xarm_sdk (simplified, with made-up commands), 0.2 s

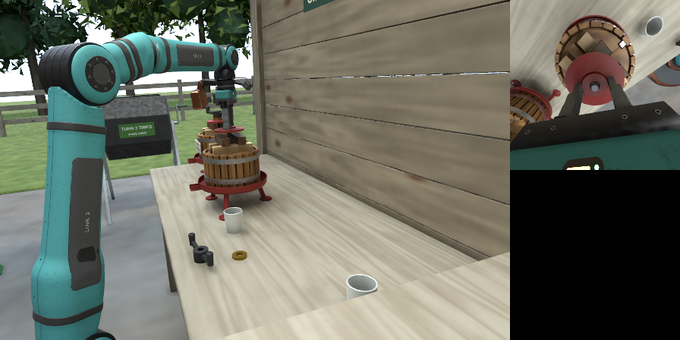R 693 271 299, 0 0 -100, -77 -64 0, 46. Camera 2 -716 457, 61 75 -26, 77 -64 -5
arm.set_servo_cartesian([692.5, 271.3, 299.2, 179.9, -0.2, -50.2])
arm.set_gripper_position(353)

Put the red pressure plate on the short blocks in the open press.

arm.set_servo_cartesian([692.3, 272.0, 284.7, 179.9, -0.2, -50.2])
arm.set_gripper_position(274)
